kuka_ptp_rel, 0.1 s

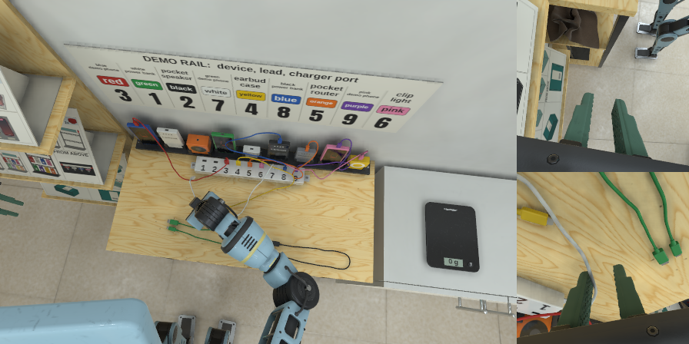R joints 73 22 -59 96 56 -81 -1, 529 -30 62, 21 37 -90, -87 50 0, 25. L joints 98 78 -75 85 112 -92 -89, 444 480 168, -6 -41 -91, -99 12 1, 22. Torso joints 450. Base. Camera 343 -249 1123, 30 4 -95, 12 -99 0

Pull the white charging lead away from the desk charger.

R: PTP_REL {A1 0.44, A2 0.22, A3 0.40, A4 0.68, A5 0.49, A6 -0.80, A7 0.32}
